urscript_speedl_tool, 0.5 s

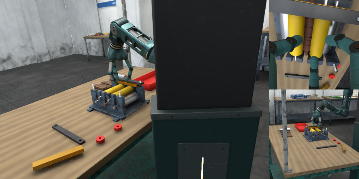R -95 267 852, -1 100 1, 47 1 -88, 48, tips 0 -33 152, 28 16 153, -27 16 152. Base. Camera 411, -3 36 93, 100 9 0

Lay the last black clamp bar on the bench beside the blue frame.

speedl(in_tool([0.093, -0.069, 0.016, -0.02, -0.01, 0.24]), a=5)
rq_move(173)
set_thumb([0.000, 0.000, 0.000])
set_index([0.000, 0.000, 0.000])
set_middle([0.000, 0.000, 0.000])
set_base([0.000, 0.000, 0.000])
